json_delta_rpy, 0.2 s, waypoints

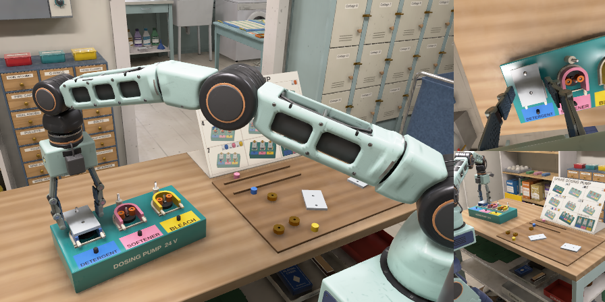R 541 471 109, 0 0 -100, 14 -99 0, 70. Base. Camera -208 512 635, 78 -43 -46, -47 -88 3

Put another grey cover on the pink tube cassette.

{"arm": {"position": {"x": -1.0, "y": -5.9, "z": 29.0}, "rotation": {"roll": 0.0, "pitch": 0.0, "yaw": -0.5}, "grip": 0.55}}
